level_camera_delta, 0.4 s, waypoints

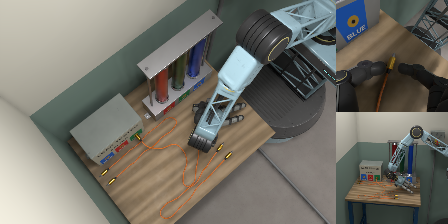R 197 1422 460, 27 67 69, 96 -16 -22, 22, tips 0 -23 158, 30 125 157, 0 22 160, -30 125 157. Base. Camera 1448, 0 96 29, 100 0 0

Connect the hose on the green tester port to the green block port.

R501517503500500500501t500500500i500500500m500500500r500500500 B500500500
